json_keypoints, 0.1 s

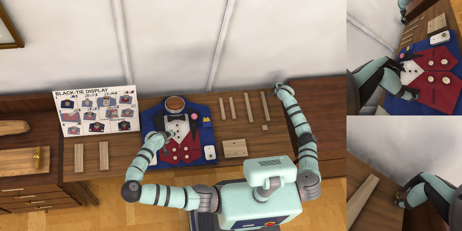R 687 -326 879, 3 -1 -100, 96 -26 3, 14, tips 13 21 105, 13 58 105, 5 37 62. L 398 339 1001, 0 0 -100, -70 71 0, 44, tips 13 -1 104, 13 -78 105, 5 -36 62. Base. Camera -231 443 2761, 40 -7 -91, -11 -99 3
{"right": {"points": [684.4, -325.0, 998.7, 671.2, -321.8, 878.3, 703.8, -330.8, 879.2], "thumb": [12.9, 20.9, 104.7], "index": [12.6, 57.7, 105.1], "middle": [4.7, 36.9, 62.4]}, "left": {"points": [398.8, 338.7, 1121.1, 376.0, 361.4, 1001.2, 420.9, 315.8, 1001.1], "thumb": [13.0, -0.6, 104.3], "index": [13.0, -77.9, 105.1], "middle": [4.7, -36.2, 61.9]}, "base": [0.0, 0.0, 0.000]}

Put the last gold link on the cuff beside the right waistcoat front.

{"right": {"points": [684.8, -324.5, 993.1, 671.8, -321.4, 872.6, 704.0, -330.3, 873.6], "thumb": [13.1, 21.7, 104.7], "index": [12.3, 57.5, 105.1], "middle": [4.6, 37.0, 62.6]}, "left": {"points": [398.7, 338.7, 1121.2, 375.8, 361.5, 1001.2, 420.9, 315.7, 1001.1], "thumb": [13.0, -1.1, 104.3], "index": [13.0, -78.1, 105.1], "middle": [4.7, -36.2, 62.0]}, "base": [0.0, -0.1, 0.000]}
